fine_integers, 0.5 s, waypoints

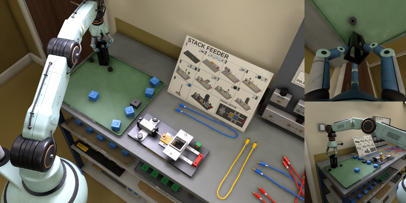R 630 266 1030, 0 1 -100, -48 88 0, 45, tips 0 -27 145, 29 14 146, -29 15 146. Base. Camera -181 -621 2104, 49 35 -80, 57 -82 -1
62984,26554,103039,-7708,30416,89,4549,0,-2698,14546,2902,1444,14628,-2919,1504,14644,0,0,0

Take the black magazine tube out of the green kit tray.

52996,26331,105150,-7710,30404,85,3048,0,-1579,14102,619,649,13738,-627,676,13837,2,0,0
